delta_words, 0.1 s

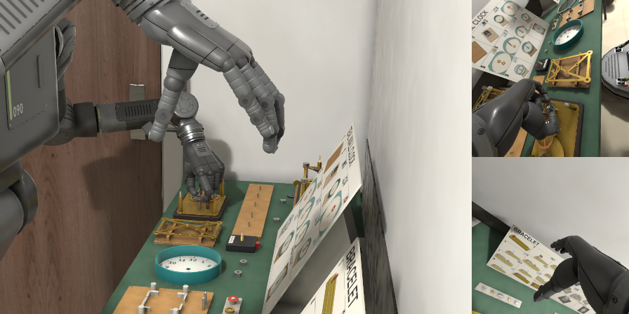R -19 186 715, 0 100 0, 99 0 -13, 96, tips 15 -12 123, 21 106 124, 4 106 125, -13 107 122, -28 104 102. L -73 580 1597, 1 100 3, -53 -2 85, 14, tips 18 -26 106, 18 -66 108, 6 -45 64, -10 -42 58, -22 -41 52. Base. Camera 621, 1 28 96, 100 -2 0

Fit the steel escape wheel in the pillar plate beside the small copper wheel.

R tipaway 0t500500500 L up 16 tipaway 0 open 4t499503500i500497500m500500500r500500500l500500500 B500500500
